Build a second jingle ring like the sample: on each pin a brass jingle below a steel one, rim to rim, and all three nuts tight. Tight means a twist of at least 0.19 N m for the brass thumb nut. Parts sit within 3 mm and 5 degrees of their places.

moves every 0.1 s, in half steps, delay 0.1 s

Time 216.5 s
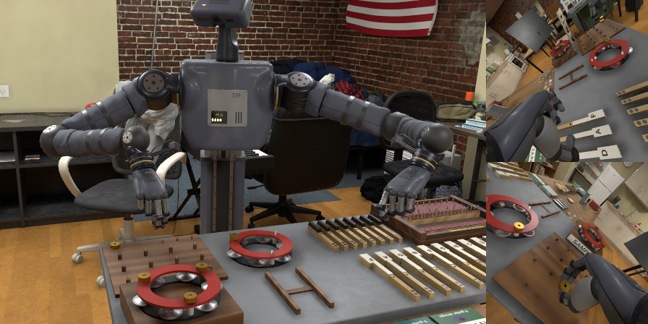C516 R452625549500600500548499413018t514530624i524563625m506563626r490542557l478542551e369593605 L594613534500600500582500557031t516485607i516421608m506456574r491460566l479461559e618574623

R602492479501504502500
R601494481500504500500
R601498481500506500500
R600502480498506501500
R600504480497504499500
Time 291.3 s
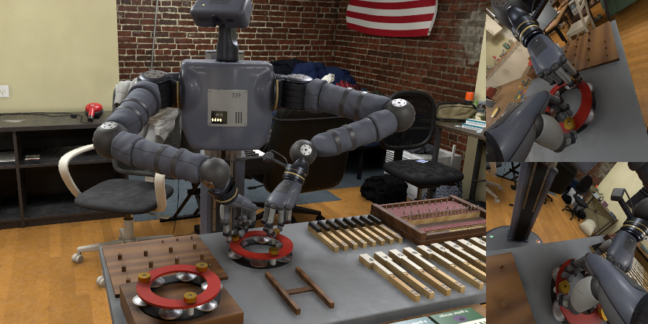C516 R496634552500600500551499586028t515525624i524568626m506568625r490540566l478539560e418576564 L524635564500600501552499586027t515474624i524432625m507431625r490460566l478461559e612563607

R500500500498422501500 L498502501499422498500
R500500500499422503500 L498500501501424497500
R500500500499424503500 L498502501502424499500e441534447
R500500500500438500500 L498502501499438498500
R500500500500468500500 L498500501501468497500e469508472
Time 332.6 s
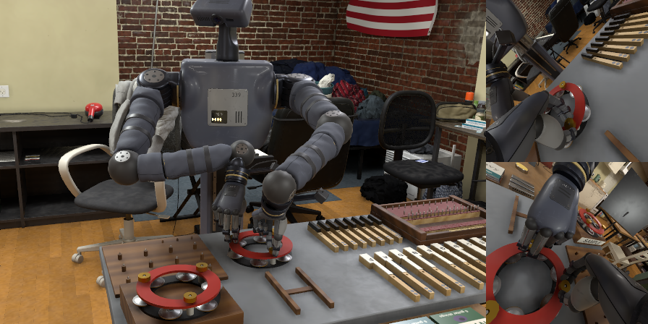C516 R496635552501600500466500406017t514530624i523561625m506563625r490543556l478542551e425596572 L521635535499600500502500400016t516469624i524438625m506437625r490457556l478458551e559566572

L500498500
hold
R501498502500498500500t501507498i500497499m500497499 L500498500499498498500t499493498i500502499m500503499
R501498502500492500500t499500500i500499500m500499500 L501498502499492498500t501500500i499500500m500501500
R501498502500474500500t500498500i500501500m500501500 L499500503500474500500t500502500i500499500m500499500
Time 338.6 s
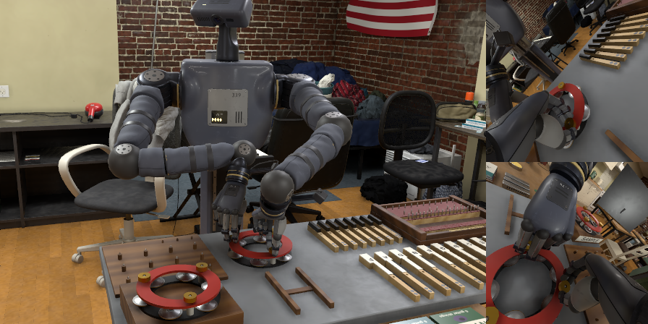C516 R496635552501600500465500406016t514530624i524560625m506562625r490543556l478541551e425591569 L521635535499600500502500400016t517469624i524437625m506439625r490457556l478458551e559567572

hold
Rt502509498i499497499m500495498
R501500502501498502500t501505499i499498499m500497499 L500498500498498496500t499493498i499503499m500503499
R499500503500492500500t500501500i500499500m500499500 L501498502498492496500t501500500i499500500m499500500
R499500503500474500500t500499500i500501500m500501500 L501498502499474498500t500501500i500498500m500499500
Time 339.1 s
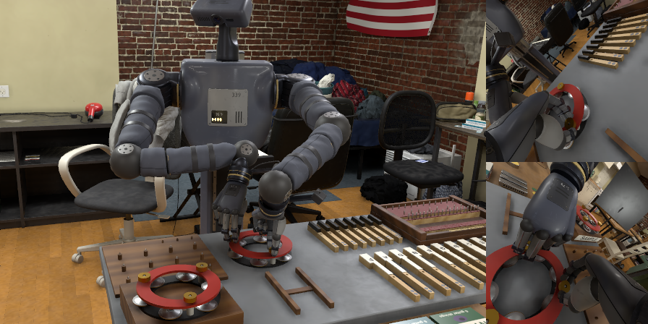C516 R496635552500600500468500405018t515529624i524561625m506563625r490543556l478541551e424591569 L521635535500600500504500400018t516470624i524437625m506438625r490457556l478458551e559567572

R499500503500448500500t500497500i500503500m500503500 L500500500498448501500t500502500i500497500m500497500
R498500501500430500500t500497500i500503500m500504500e435464495 L502500499497430499500t500503500i500496500m500496500e556504515
R498500501500424500500 L503500501499424498500i500497500
R498500501500424500500i500503500r500499501l500499501 L503500501500424500500m500498500
R498500501500424500500i500503500m500501500r500499502l500499504e435464506 L502500499501424502500m500498500r500502504l500501503e571500529
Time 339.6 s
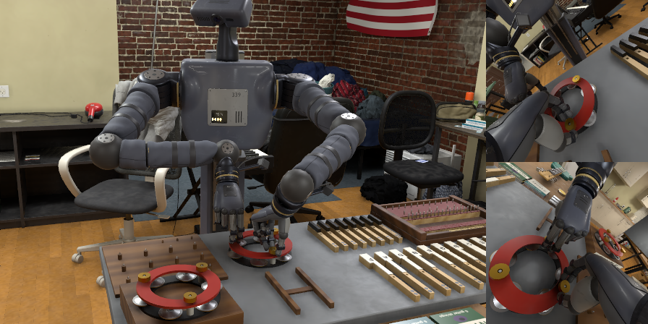C516 R496635552500600500528500404025t515526624i524565625m506567625r490543556l478541551e408583569 L521635535500600500560500420026t516474624i523433625m506434625r490457556l478458551e573569577

R501500502502424499500r500498506l500499503 L502500499500424500500r500501504
R500500500502424499500i500502500r500499504l501499506 L502498499498424501500t499500500r500502507l501502506
R497500499500424500500r500498504e458456504 L502500499498424501500m500499500r500500504
R498498501500424500500r500498503l501499504 L502500499498426501500i500499500r500500503l500500503
R498498501502428499500r500499503l500500502 L501500502500428500500r500500502l500500502e555482538
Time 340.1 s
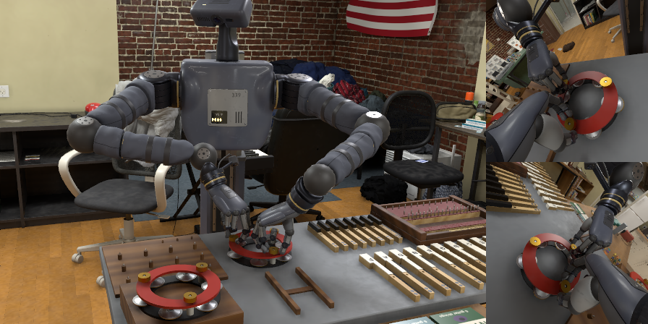C516 R496635553499600500580501441027t515526624i524568625m506568625r490540562l479539558e398574569 L521635535501600500596500473027t515474624i523432625m506432625r490459563l478461557e588568584

R500500500504430498500l500500501e500446489 L501500502500430500500r500500502
R499500498502434499500r500500502e512450486 L500498500498434501500
R498498496499438498500m500501500r500501502 L500500500498438501500r500500501l501500501
R499498498501440497500 L500500500500440500500r500501501e517454510
R500500500502442499500e516530497 L500500500500442500500
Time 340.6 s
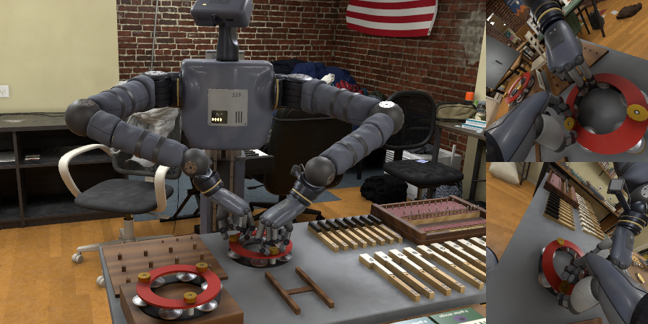C516 R496635552500600500600500505027t515526624i524568625m506568625r490540566l479539559e399563567 L521635535501600500592499540028t515474624i524431625m506432625r490459565l479461559e600559592

R500500500502444499500e511528500 L500500500500446500500r500501501e506472504
R500500500500444500500e512510497 L499500503501446502500e511516511
R502500499500436500500e539524490 L499500503501438502500e514552518
R502500499500432500500 L502500499500432500500
R500500500500454500500 L502498495497452499500
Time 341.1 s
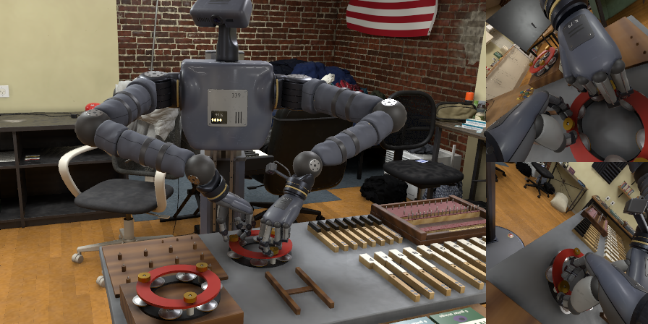C516 R496635552500600500581500558028t515526624i524568625m506569625r490540566l479539559e407570565 L521635536500600501557499582028t515474624i524431625m506432625r490460566l479461559e602563594

R500500500500482500500
L498500501500496500500
hold
hold
Rt500503500i500498500m500497500 Lt500497500i500503500m500503500
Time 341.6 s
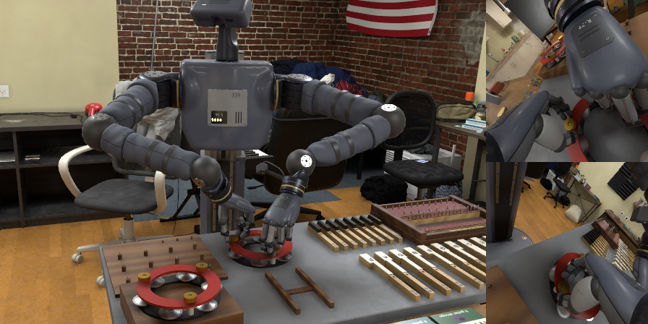C516 R496635552500600500576500565028t515526624i524568625m506569625r490540566l479539559e409571564 L521635535500600500549500587028t515474624i524431625m506432625r490460566l479461559e601564594

Rt500505500i500496500m500495500 Lt500495500i500504500m500504500
Rt500502500 Lt500495500i500504500m500504500
Rt500499500i500496500m500495500 Lt500498500i500504500m500504500
Ri500496500m500496500 Lt500501500i500504500m500504500
Ri500496500 Lt500497499i500501500m501500500
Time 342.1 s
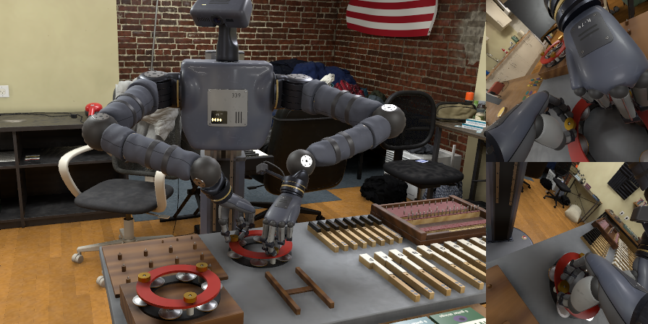C516 R496635552500600500576500565021t515526625i524563625m506562625r490540566l479539559e409571564 L521635535500600500549500587020t515472625i524436625m506437625r490460566l479461559e601564594

Rt501507499i499500500m500499499 Lt501491498i500502499m500501499r500500498l500500499
Rt501512497i499498499m500497498r500500497l500500498 Lt501486496i499504498m500503498r500500497l500500497
R500500500500502500500t501511498l501500497 L500500500500504500500m500504498l501500497
R500500500500520500500r500500497 L498500501500520500500t501487496i499506498m500505498r500500497
R500498500500540500500t501510498i500497499m500496499r500500497l501501497 L498498501500540500500r500500497l501499498
R500498500500552500500e463482509 L498498501500552500500l500500498e497464493
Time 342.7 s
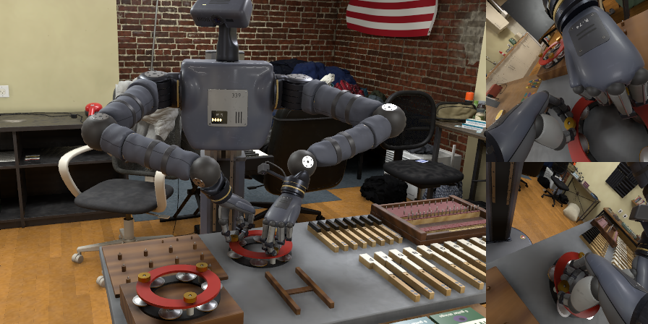C516 R496635552500600500580500560018t515528624i523562625m506561624r490540563l479539557e408570565 L521635535500600500555500584017t515469624i523437625m506438624r490460563l479461556e602564594

R501500502500556500500t501511498i499496499m500495499r500500497l500500498 L500500500500556500500r500500497l500500498
R501500502500558500500t501511497m500495498r500500497l500500498 L500498500500558500500t502488497l500500498
R500500500500558500500i499495499l500500498 L500498500500558500500r500499497l500499498e494520496
R498500501498558501500t502512497m500495498r499501497l500501498 L498498501500558500500e494550500
R498500501498560501500t502513496i499494498m500494497l500501498e483484505 L499498503501560502500t501487496r500499498l500499498
